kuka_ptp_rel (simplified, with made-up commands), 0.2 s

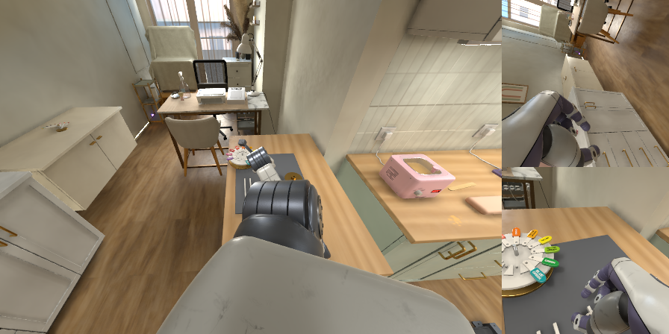R joints -20 17 58 121 0 -89 75, 218 -661 88, 35 -17 -92, -43 -90 0, 12, tips 15 28 125, 15 66 125, 7 43 73, -10 41 64, -22 40 58. L joints 93 93 -80 125 99 -49 -48, 480 339 324, 55 15 -82, -35 93 -6, 12, tips 15 -28 125, 16 -66 126, 7 -43 74, -10 -40 66, -22 -39 59. Torso joints 782. Base. Head -73 42. Camera 74 -80 640, 22 -71 -67, -96 -29 0

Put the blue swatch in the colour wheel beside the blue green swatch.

R: PTP_REL {A1 -11.50, A2 -8.58, A3 5.89, A4 6.73, A5 14.98, A6 10.99, A7 -10.32}
R: GRIP(12.2)
R: SET_middle({middle_x -0.9, middle_y 1.0, middle_z 1.4})
R: SET_ring({ring_x 0.1, ring_y -1.0, ring_z 0.7})
R: SET_little({little_x 0.8, little_y -1.1, little_z 0.6})
L: PTP_REL {A1 -0.07, A2 -0.01, A3 -0.07, A4 0.06, A5 -0.14, A6 0.12, A7 0.07}
L: GRIP(11.6)
SET_torso({t1 0.8})
